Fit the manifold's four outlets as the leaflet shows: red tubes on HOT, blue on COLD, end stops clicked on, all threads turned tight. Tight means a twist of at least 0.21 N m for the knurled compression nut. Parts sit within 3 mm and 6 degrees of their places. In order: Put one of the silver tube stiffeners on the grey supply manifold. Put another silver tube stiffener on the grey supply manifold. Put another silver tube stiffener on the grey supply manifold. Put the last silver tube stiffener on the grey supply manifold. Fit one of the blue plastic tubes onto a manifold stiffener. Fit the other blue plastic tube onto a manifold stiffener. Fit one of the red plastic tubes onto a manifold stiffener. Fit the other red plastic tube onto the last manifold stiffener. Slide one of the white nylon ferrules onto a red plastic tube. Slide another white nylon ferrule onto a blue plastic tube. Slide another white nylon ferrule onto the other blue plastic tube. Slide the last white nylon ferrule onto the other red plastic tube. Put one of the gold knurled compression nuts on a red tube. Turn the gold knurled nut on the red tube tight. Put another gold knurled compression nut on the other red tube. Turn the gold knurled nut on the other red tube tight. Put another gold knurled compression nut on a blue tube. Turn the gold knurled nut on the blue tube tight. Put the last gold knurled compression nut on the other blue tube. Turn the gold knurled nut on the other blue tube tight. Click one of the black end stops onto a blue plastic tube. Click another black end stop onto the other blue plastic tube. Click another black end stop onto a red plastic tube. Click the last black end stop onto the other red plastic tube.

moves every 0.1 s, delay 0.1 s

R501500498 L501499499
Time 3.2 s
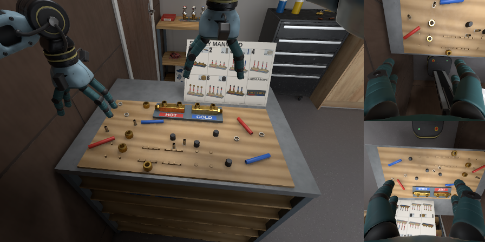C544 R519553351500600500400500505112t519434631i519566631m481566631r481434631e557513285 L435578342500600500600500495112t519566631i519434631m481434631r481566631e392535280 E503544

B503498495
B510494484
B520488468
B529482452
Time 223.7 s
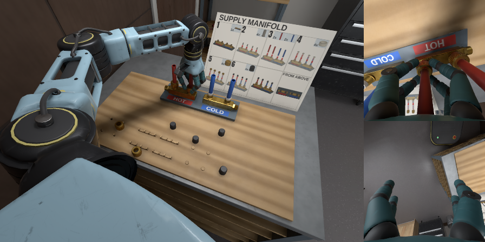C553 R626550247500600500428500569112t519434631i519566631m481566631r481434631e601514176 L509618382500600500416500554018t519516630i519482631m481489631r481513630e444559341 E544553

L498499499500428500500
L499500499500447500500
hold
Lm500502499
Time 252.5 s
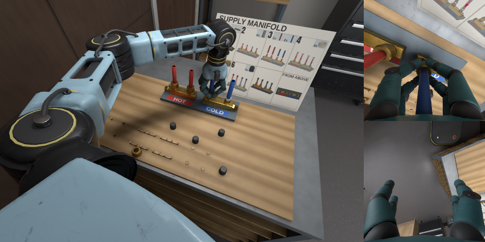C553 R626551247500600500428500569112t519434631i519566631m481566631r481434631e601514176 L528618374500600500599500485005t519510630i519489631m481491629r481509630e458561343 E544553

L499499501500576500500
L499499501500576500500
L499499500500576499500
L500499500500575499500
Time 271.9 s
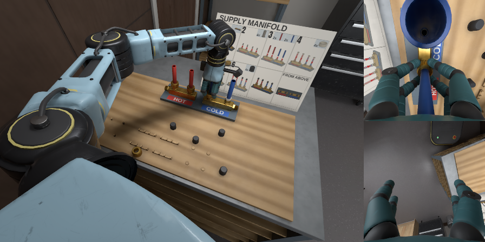C553 R626551247500600500428500569112t519434631i519566631m481566631r481434631e601514176 L528618374500600499460499408016t520516631i519484631m481487630r481515631e458559343 E544553

L499444500t499501500i500499500m500497500r500502500
L499437499m500501500
L499436499t500498500
L497444498
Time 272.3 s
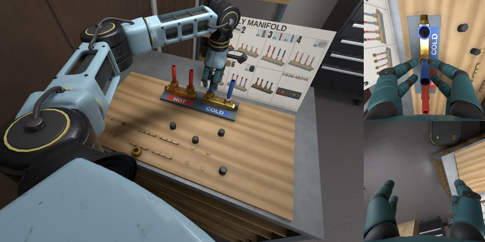C553 R626551247500600500428500569112t519434631i519566631m481566631r481434631e601514176 L528601375500600500460500408024t518521631i519480631m481479631r481521631e458552343 E544553

L493455496r500499500
L482474491500498500500
L469492485500497500500
L454508478500493500500
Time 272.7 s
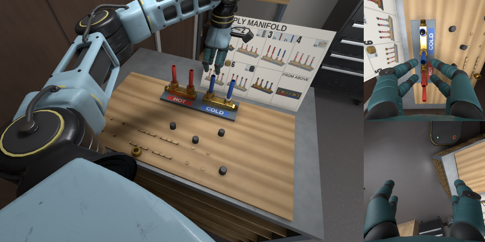C553 R626551247500600500428500569112t519434631i519566631m481566631r481434631e601514176 L525588373500600500461500408023t519520631i519480631m481480631r481520631e454549343 E544553

L445518473500490501500
L439524471499487501500
L438527470499486501500
L438529469499486500500
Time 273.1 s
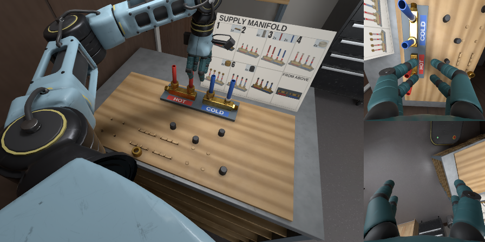C553 R626551247500600500428500569112t519434631i519566631m481566631r481434631e601514176 L511592367500600501469501405023t519520631i519480631m481480631r481520631e440551340 E544553

L438530469499486500500
L439531469499485500500
L439531469499485501500
L439532469499485501500
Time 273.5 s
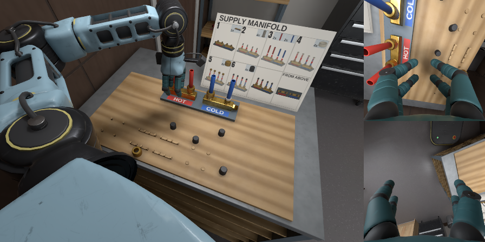C553 R626551247500600500428500569112t519434631i519566631m481566631r481434631e602514176 L492601358501600501484501401023t519520631i519480631m481480631r481520631e420551330 E544553

L439532469499485501500e453490449
L440532469499485500500
L442531470499486500500
L447529473499489500500
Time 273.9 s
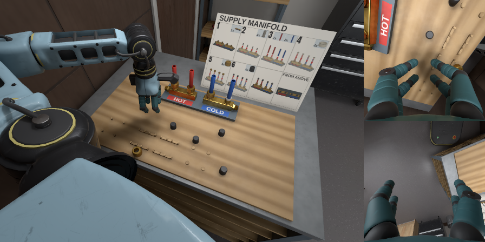C553 R626551247500600500428500569112t519434631i519566631m481566631r481434631e602514177 L470613347500600501502501400023t519520631i519480631m481480631r481520631e402547310 E544553

L453526476499492500500
L464521482
L475517487
L486511493500499501500
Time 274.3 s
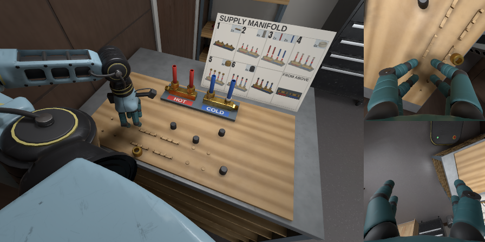C553 R626551247500600500428500569112t519434631i519566631m481566631r481434631e602514177 L456621340500600500511500401023t519520631i519480631m481480631r481520631e396542298 E544553

hold
hold
hold
L499499498
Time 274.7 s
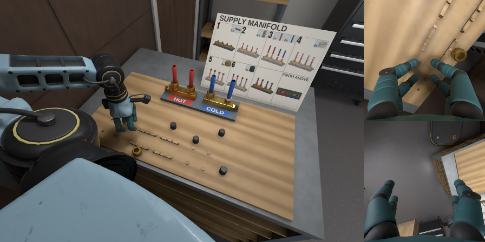C553 R626551247500600500428500569112t519434631i519566631m481566631r481434631e602514177 L454623339500600500511500401023t519520631i519480631m481480631r481520631e396542297 E544553

hold
B500499500
B496491500
B489477500
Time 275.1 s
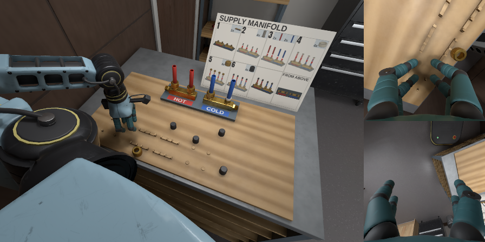C553 R626551247500600500428500569112t519434631i519566631m481566631r481434631e602514177 L454623339499600500511500401023t519520631i519480631m481480631r481520631e396542297 E544553

B483464500
B481458500
B482460500
B487471500
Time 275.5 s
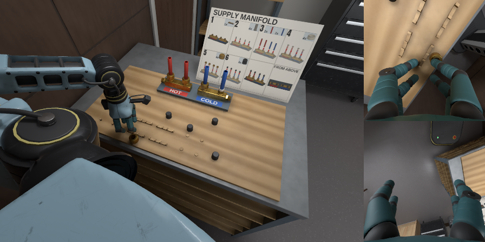C553 R626551246500600500428500569112t519434631i519566631m481566631r481434631e601515179 L454622339499600501511501401023t519520631i519480631m481480631r481520631e395542299 E544553

B494487500
hold
hold
hold
